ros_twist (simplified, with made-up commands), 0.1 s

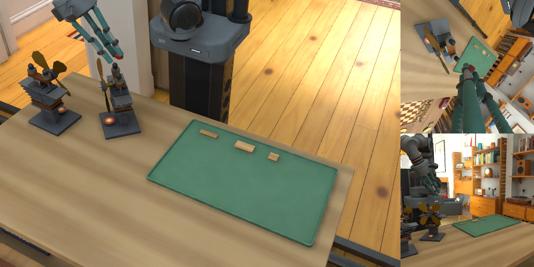R 442 -8 285, -14 50 -85, -96 16 25, 25. Base. Camera 1232 650 899, -67 -32 -67, -46 89 3

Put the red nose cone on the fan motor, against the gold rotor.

twist: {linear: {x: 0.128, y: -0.228, z: -0.082}, angular: {x: -0.56, y: 0.99, z: -0.73}}
gripper: {position: 0.018}
cmd_vel: {linear: {x: 0.000, y: 0.000}, angular: {z: 0.00}}
